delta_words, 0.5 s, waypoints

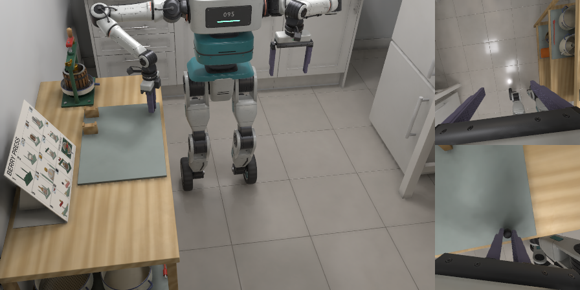R -280 1310 1751, 0 100 0, 21 1 98, 22. L 298 1020 1622, 0 100 0, -99 0 -16, 128. Base. Camera 1354, 1 66 75, 100 -1 0

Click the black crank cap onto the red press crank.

R left 125 up 122 away 59 cw 33 close 14 L right 0 B500500500
